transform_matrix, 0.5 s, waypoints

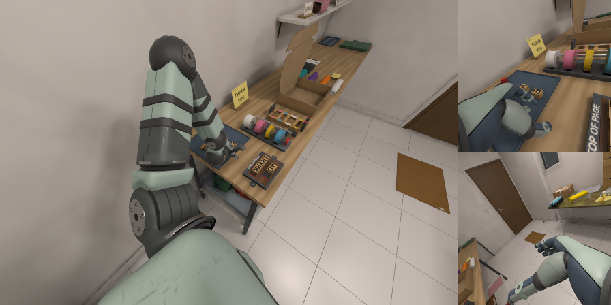R 459 -226 385, 68 66 -33, 61 -75 -24, 81, tips 13 -10 103, 18 89 104, 3 90 105, -11 90 102. L 408 377 64, 50 -21 -84, -38 -93 1, 25, tips 12 -13 104, 13 -66 105, 5 -37 62, -8 -34 55. Base. Head 49 51. Camera 102 58 621, 40 47 -78, 76 -65 0
right matrix: 0.408 0.609 0.680 0.459 0.034 -0.754 0.656 -0.226 0.912 -0.244 -0.328 0.385; gripper: 0.081; thumb: 0.013 -0.010 0.103; index: 0.018 0.089 0.104; middle: 0.003 0.090 0.105; ring: -0.011 0.090 0.102
left matrix: 0.781 -0.377 0.498 0.408 -0.311 -0.926 -0.212 0.377 0.541 0.011 -0.841 0.064; gripper: 0.025; thumb: 0.012 -0.013 0.104; index: 0.013 -0.066 0.105; middle: 0.005 -0.037 0.062; ring: -0.008 -0.034 0.055
base: 0.000 0.000 0.000
head: 0.864 0.898

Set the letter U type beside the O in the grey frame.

right matrix: 0.407 0.609 0.681 0.460 0.034 -0.755 0.655 -0.225 0.913 -0.243 -0.328 0.385
left matrix: 0.466 -0.833 0.298 0.339 -0.690 -0.553 -0.467 0.535 0.554 0.012 -0.833 0.063; gripper: 0.026; index: 0.013 -0.065 0.105
